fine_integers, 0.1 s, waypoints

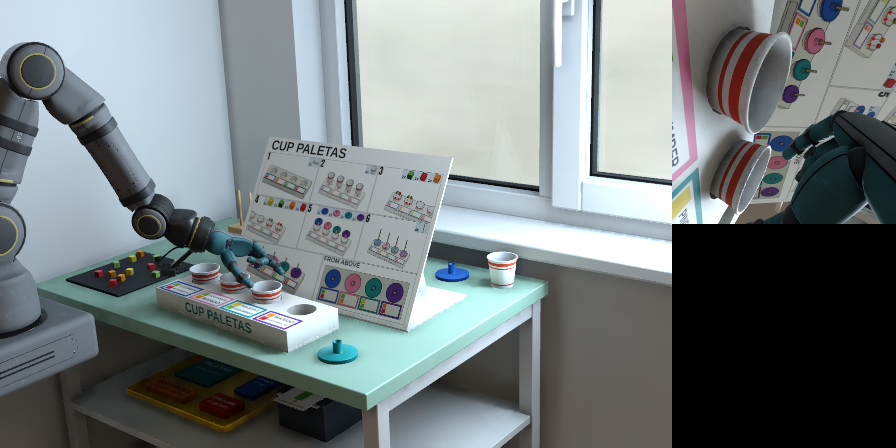R 417 -255 78, -2 -84 -54, 100 -2 0, 43, tips 12 2 104, 12 77 105, 5 37 62. Base. Camera -685 -1383 640, 72 63 -29, 64 -76 -6
41738,-25481,7793,16336,16058,-8939,4250,1223,151,10385,1208,7656,10502,508,3666,6223,0,0,0

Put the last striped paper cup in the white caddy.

41736,-25504,9844,16379,16025,-8952,4192,1217,154,10385,1213,7679,10500,510,3668,6235,2,62,-4
